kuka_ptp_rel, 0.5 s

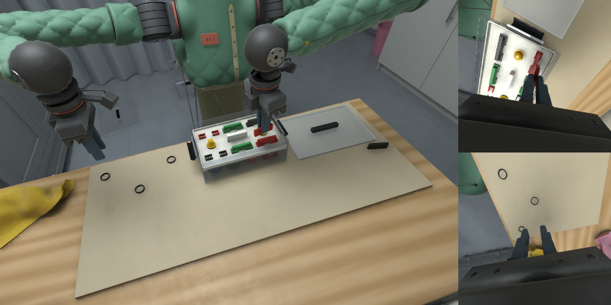R joints 120 66 -108 114 -76 94 -48, 671 -381 182, 0 0 -100, 100 9 0, 24. L joints 113 32 -103 114 107 -82 5, 654 21 142, 0 0 -100, 96 28 0, 7. Torso joints 445. Camera 1120 -127 587, -66 7 -74, 19 98 -8

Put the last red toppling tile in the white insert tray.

R: PTP_REL {A1 0.02, A2 -0.09, A3 0.01, A4 0.01, A5 0.02, A6 0.03, A7 0.08}
L: PTP_REL {A1 -0.23, A2 -10.08, A3 3.33, A4 0.80, A5 1.10, A6 1.44, A7 1.66}
L: GRIP(0.0)
